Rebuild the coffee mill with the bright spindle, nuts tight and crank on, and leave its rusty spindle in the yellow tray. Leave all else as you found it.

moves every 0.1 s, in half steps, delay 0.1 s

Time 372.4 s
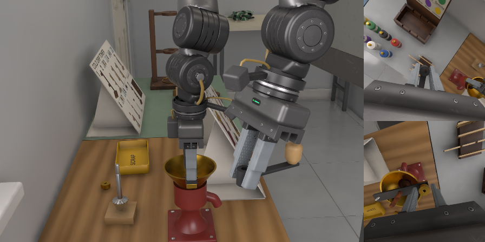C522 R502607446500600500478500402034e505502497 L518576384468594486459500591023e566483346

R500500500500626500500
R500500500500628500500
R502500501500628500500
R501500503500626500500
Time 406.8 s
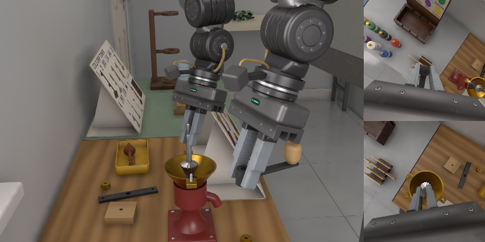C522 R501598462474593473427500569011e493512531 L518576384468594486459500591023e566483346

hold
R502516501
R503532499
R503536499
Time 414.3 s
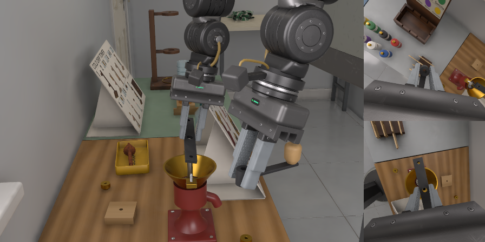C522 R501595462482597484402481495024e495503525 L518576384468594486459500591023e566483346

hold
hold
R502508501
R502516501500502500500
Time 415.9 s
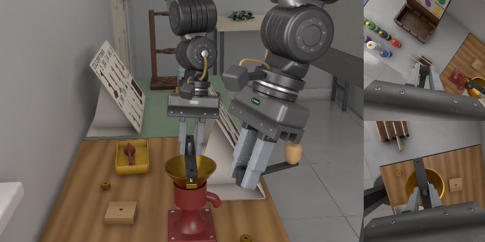C522 R502604462495596472400494497024e492516538 L518576384468594486459500591023e566483346

R500502500490500491500
hold
hold
R502498501
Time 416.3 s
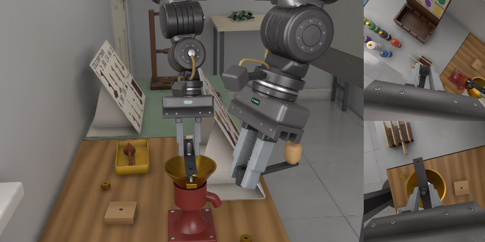C522 R501604462501594466400500497024e491518542 L518576384468594486459500591023e566483346

hold
R501500503
R501506503
R502510501501498498500
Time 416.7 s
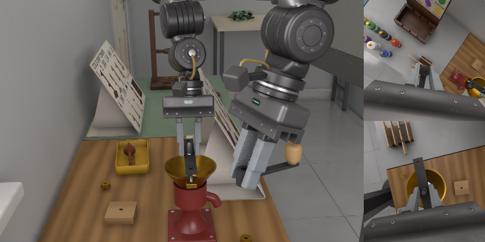C522 R501605462501594466400500498024e491519542 L518576384468594486459500591023e566483346

R502512501
R500508500500500500500
hold
hold
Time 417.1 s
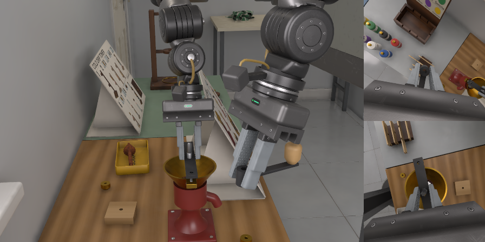C522 R501607462501594467400500497024e491520542 L518576384468594486459500591023e566483346

hold
R500504500
R500512500
R502516501e501508496
R502516501500500500522e499506497
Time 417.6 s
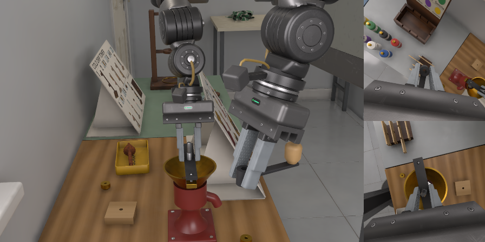C522 R501609462501594467400500497024e491521542 L518576384468594486459500591023e566483346

Re500502500
R502504501
hold
R500496500
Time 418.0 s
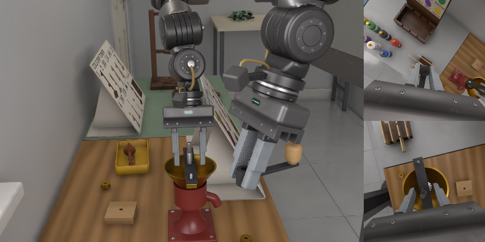C522 R502610462501594467400500497046e491522541 L518576384468594486459500591023e566483346

R500474500
R503446499
R508420496502494501500
R518412488504484505500
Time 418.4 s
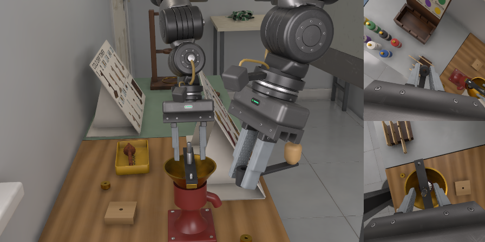C522 R502603462501594467400500497046e492515542 L518576384468594486459500591023e566483346

R550448461514450515500
R582502440525418524500
R590562438528408523500e533496334
R577598453525420517500
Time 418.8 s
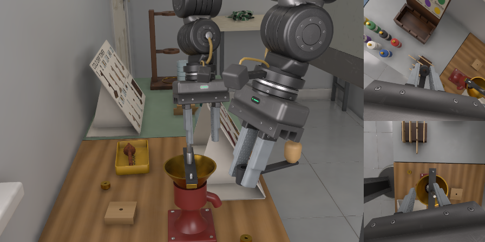C522 R513597453501598478410491457046e496507518 L518576384468594485458500591023e565483346

R562622472519432511500
R551630486516442508500
R542630492514448505500
R541624489512452503500e533616448
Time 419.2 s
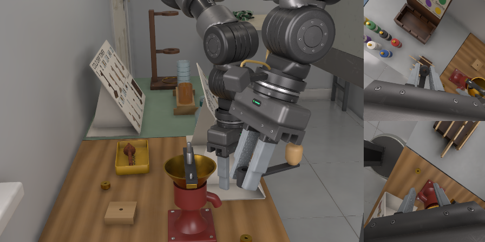C522 R526622448500600493441495420046e503523497 L518576384468594486459500591023e565483346

R534598489511462502500e528618473
R524570492506474502500e523598487
R510536500503486502500e513548495
Re504520501
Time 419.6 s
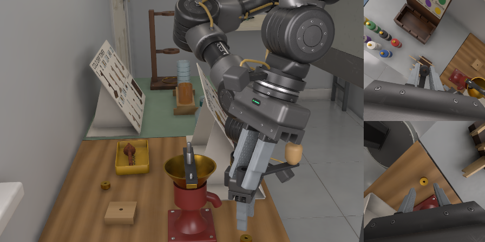C522 R532640446500600500462500407046e508542493 L518576383468594486459500591023e566483346

hold
hold
R501500498
hold
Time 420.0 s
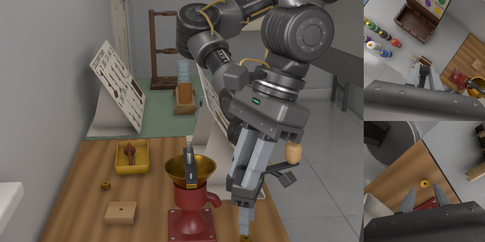C522 R532641446500600500463500407046e508542493 L518576384468594486459500591023e566483346

R500504500
R500524500
R501546498
R498546499
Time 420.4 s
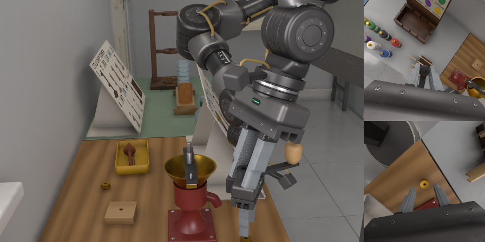C522 R532644446500600500463500407046e509545493 L518576384468594486459500591023e566483346

R498534499e508530503
R499520502e504528508
R502512501500500500460e503524509
R500504500500500500460
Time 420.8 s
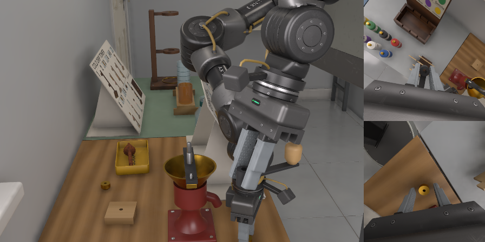C522 R532651446500600500463500407046e510551494 L518576384468594486459500591023e566483346

R500500500500500500460
R500498500500500500471
R500496500
R500482500
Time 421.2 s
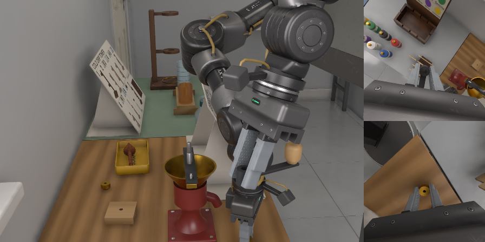C522 R532651446500600500463500407025e510551494 L518576384468594486459500591023e565483346

R499462502
R497436501500498500500
R491414499500494500500
R475398498500484500500
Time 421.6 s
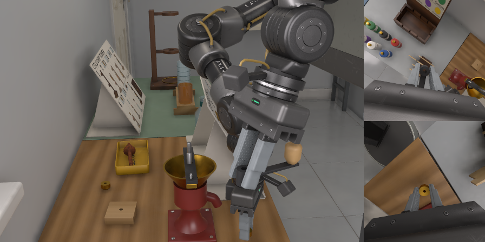C522 R531641446500600500464500407025e507543494 L518576384468594486459500591023e565483346

R463390497500476500500
R452386496501472498500e481386507
R446388497501470498500e488384511 Le500502500
R436392498500468500500e492386519
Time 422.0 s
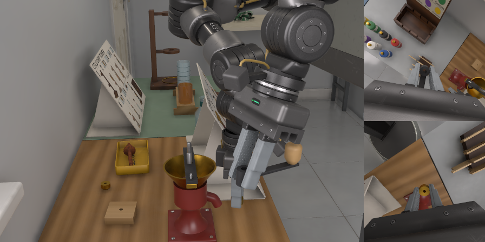C522 R523619445500600500480500402025e503521497 L518576384468594486459500591023e565483346

R428404500500468500500e499394519
R416426503500470500500
R415456505500476500500
R442494504500484500500
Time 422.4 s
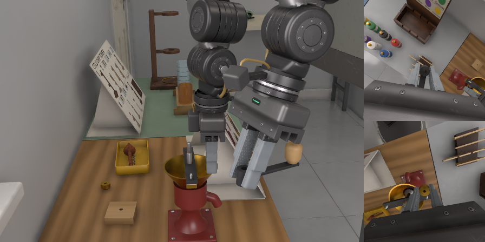C522 R508601445500600500502500400025e503505501 L518576384468594486459500591023e566484346

R470520501
R493522500
R500508500
hold
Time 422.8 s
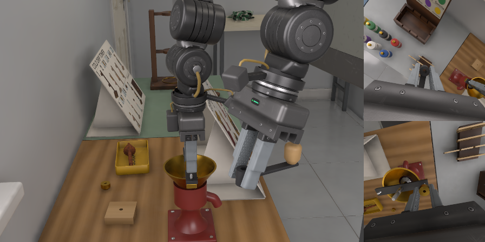C522 R502604445500600500507500400025e502507501 L518576384468594486459500591023e566484346

hold
hold
R500508500
R502514501
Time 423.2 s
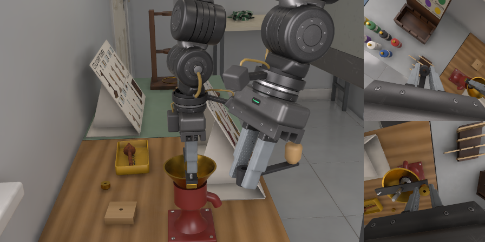C522 R502604446500600500507500400025e502507501 L518576384468594486459500591023e566484346

R502518501
R501516503500508500500
R499510502500550500500
R500504500500594500500
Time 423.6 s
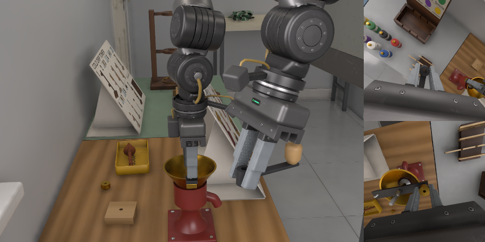C522 R502607446500600500502500400025e502510501 L518576384468594486459500591023e566484346

R500502500500620500500
R500502500500626500500e496514507
R500502500500626500500e498502503
R502502501500626500500e498500503
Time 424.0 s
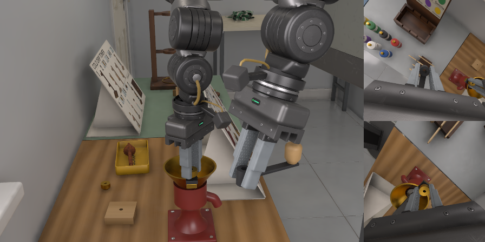C522 R502607446500600500427500431025e501514501 L518576384468594486459500591023e566484346

R502502501500626500500e498500503
R502502501500624500500e498504503
R502502501500626500500e499502502
R502502501500626500500e498502503
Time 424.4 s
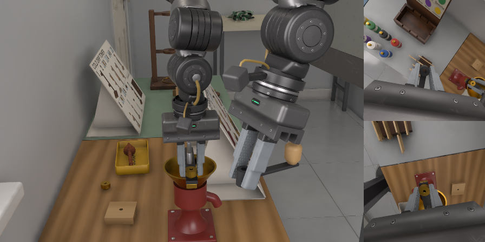C522 R502607446500600500401500514025e501514502 L518576384468594486459500591023e566484346

R502502501500626500500e500502500
R502502501500626500500e500502500
R502502501500626500500e499504502
R502502501500626500500e500500500
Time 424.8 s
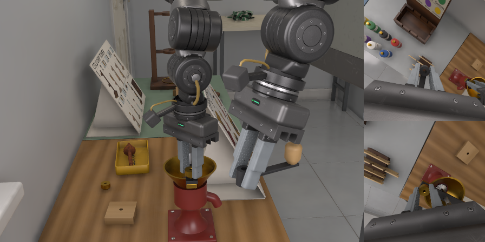C522 R502607446500600500448500586025e501514502 L518576384468594486459500591023e566484346

R502502501500626500500e499502502
R502502501500624500500e501498498
R502502501500626500500e500500500
R503502499500624500500e500502500
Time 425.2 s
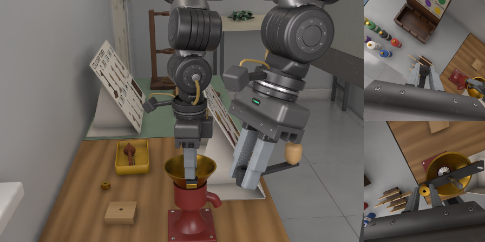C522 R502607446500600500535500594025e501514502 L518576384468594486459500591023e566484346

R503502499500624500500e500500500
R503502499500624500500e500500500
R503502499500626500500e500498500
R503502499500624500500e500498500
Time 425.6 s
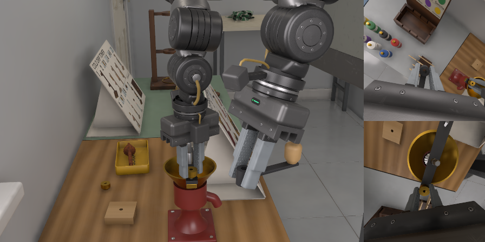C522 R502607446500600500595500532025e501514502 L518576384468594486459500591023e566484346

R503502499500626500500e499504502
R501502498500626500500e499504502
R501502498500628500500e496510502
R500502500500618500500
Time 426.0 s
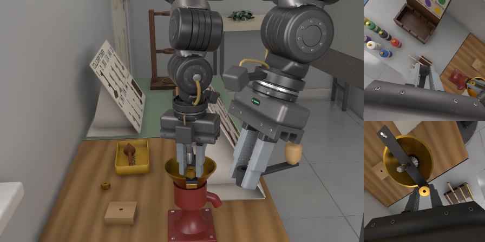C522 R502607446500600500585500447025e501515502 L518576384468594486459500591023e566484346

R500502500500576500500
R500502500500530500500
hold
hold
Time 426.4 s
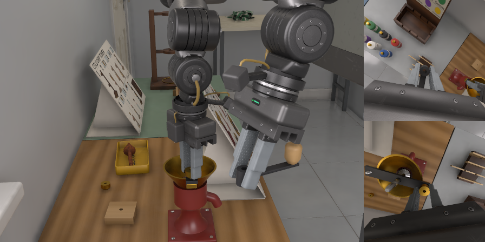C522 R502607446500600500553500415025e501517502 L518576384468594486459500591023e565483346

R500500500500500500510
R500500500500492500509
R500500500500450500500
R500500500500404500500
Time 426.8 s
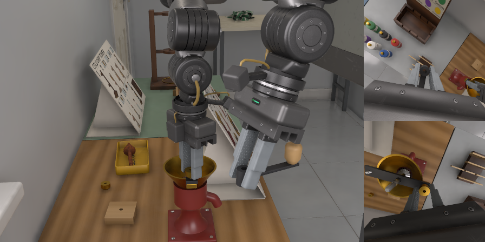C522 R502607446500600500563500422034e501517502 L518576384468594486459500591023e565483346

R500498500500378500500e506468492
R500498500500374500500
R502498501500374500500
R502500501500374500500e510464492
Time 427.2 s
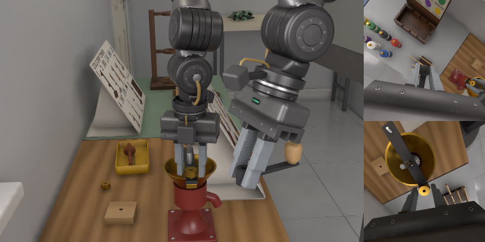C522 R502607446500600500600500499034e502511501 L518576384468594486459500591023e565483346

R500498500500374500500
R500498500500374500500
R500498500500374500500
R499500502500376500500e505486496
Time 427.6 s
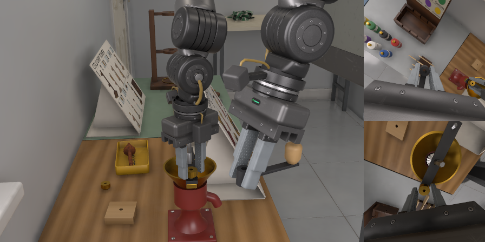C522 R502607446500600500563500578034e504504498 L518576384468594486459500591023e565483346

R499500502500376500500e500498500
R499500502500374500500e497504505
R500500500500376500500e499502502
R500500500500376500500e500500500
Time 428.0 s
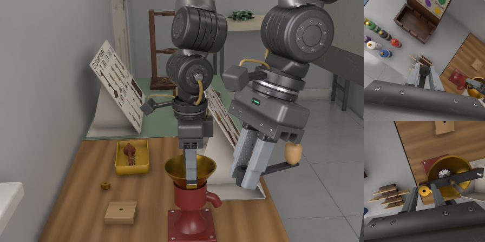C522 R502607446500600500479500598034e504504498 L518576384468594486459500591023e565483346

R501498498500374500500e499502502
R500500500500374500500
R500500500500374500500e501498498
R502500501500374500500e499500502
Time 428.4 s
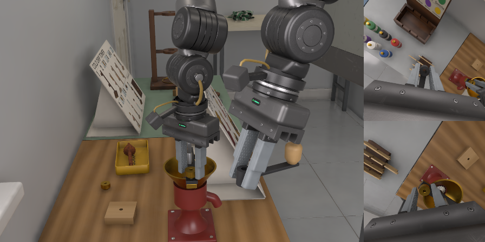C522 R502607446500600500411500545034e505503497 L518576384468594486459500591023e565483346

R502500501500374500500e498502503
R499500502500376500500e500500500
R500498500500376500500e499500502
R500500500500382500466e499500502
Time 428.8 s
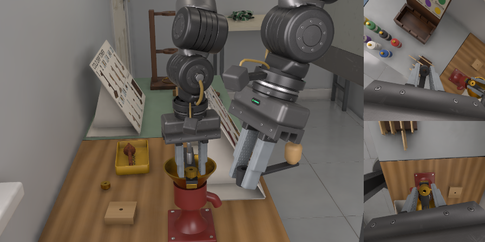C522 R502607446500600500409500458034e505504498 L518576384468594486459500591023e565483346

R500500500500424500500
R500500500500470500500
hold
hold
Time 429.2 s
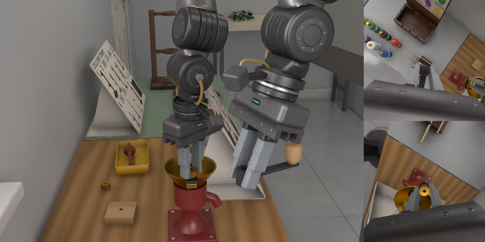C522 R502607446500600500428500430024e505503498 L518576384468594486459500591023e565483346

hold
R502500501500508500500
R502500501500550500500
R502500501500596500500
R502500501500620500500
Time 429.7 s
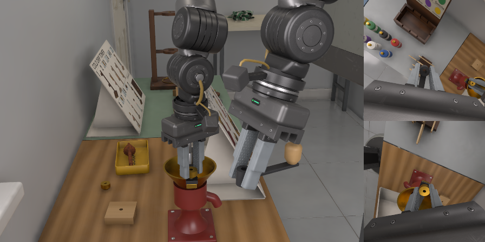C522 R502607446500600500410500457024e504506499 L518576384468594486459500591023e565483346

R502500501498626499500
R502500501498628499500
R502500501500626500500
R502500501500626500500e494522508
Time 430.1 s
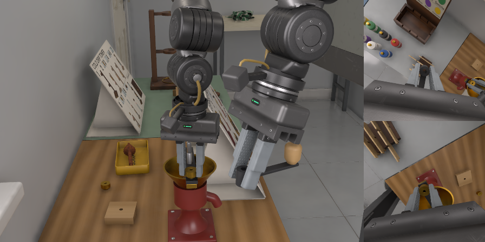C522 R502607446500600500410500544024e501513501 L518576384468594486459500591023e565483346

R502500501500624500500e497510505
R502500501500626500500e499498502
R502500501500626500500e499496502
R502500501500626500500e499496502
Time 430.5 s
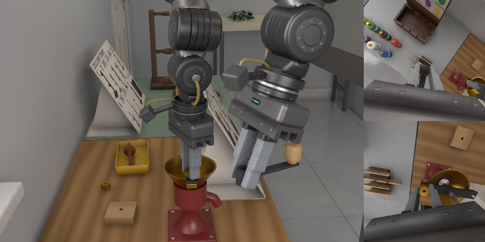C522 R502607446500600500479500598024e501514502 L518576384468594486459500591023e565483346

R502500501500626500500e499498502
R502500501500626500500e498502503
R503500499500626500500e501500498
R503500499500626500500e498502503
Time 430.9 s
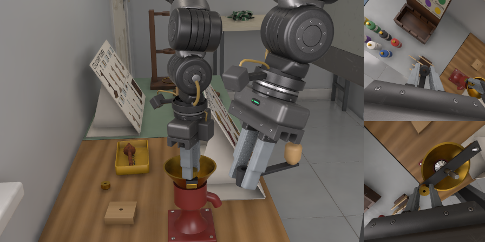C522 R502607446500600500563500578024e501514502 L518576384468594486459500591023e565483346

R503500499500626500500e498500503
R503500499500628500500e498500503
R503500499500626500500e498500503
R503500499500626500500e499498502
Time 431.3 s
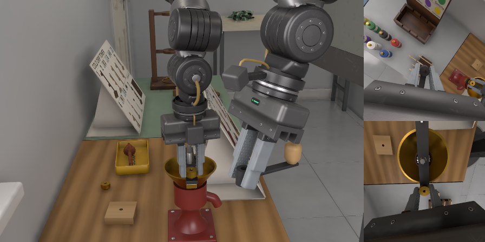C522 R502607446500600500600500499024e501514502 L518576384468594486459500591023e565483346

R500500500500624500500
R500500500500626500500e499518502
R500500500500618500500e499506502
R500500500500576500500
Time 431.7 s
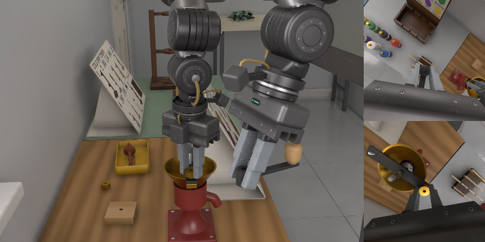C522 R502607446500600500563500423024e501516502 L518576384468594486459500591023e565483346

R500500500500530500500
hold
hold
R500500500500500500510
hold
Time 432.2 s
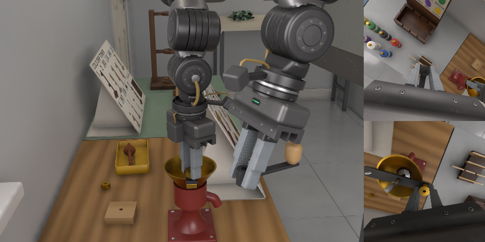C522 R502607446500600500553500415024e501516502 L518576384468594486459500591023e565483346

hold
hold
R502498501500492500500
R502498501500450500500e503484495
